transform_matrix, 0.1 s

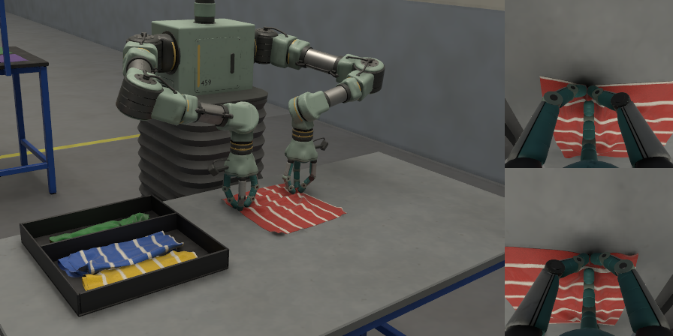R 408 -124 17, 0 1 -100, -88 48 0, 11, tips 0 -8 148, 9 6 148, -19 11 147. L 399 93 17, 0 0 -100, 86 52 0, 11, tips 0 6 148, 9 -7 148, -20 -11 147. Base. Camera 1596 -993 655, -75 57 -34, 59 80 4
right matrix: -0.479 -0.878 0.003 0.408 -0.878 0.479 0.005 -0.124 -0.006 0.000 -1.000 0.017; gripper: 0.011; thumb: 0.000 -0.008 0.148; index: 0.009 0.006 0.148; middle: -0.019 0.011 0.147
left matrix: -0.515 0.857 -0.003 0.399 0.857 0.515 0.000 0.093 0.002 -0.002 -1.000 0.017; gripper: 0.011; thumb: 0.000 0.006 0.148; index: 0.009 -0.007 0.148; middle: -0.020 -0.011 0.147
base: 0.000 0.000 0.000

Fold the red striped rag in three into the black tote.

right matrix: -0.479 -0.878 0.000 0.408 -0.878 0.479 0.004 -0.124 -0.004 0.003 -1.000 0.013; gripper: 0.000; thumb: 0.000 0.009 0.139; index: -0.010 -0.006 0.135; middle: 0.000 0.000 0.137
left matrix: -0.515 0.857 -0.006 0.399 0.857 0.515 0.002 0.094 0.005 -0.004 -1.000 0.014; gripper: 0.000; thumb: 0.000 -0.013 0.135; index: -0.015 0.009 0.130; middle: 0.005 0.002 0.133
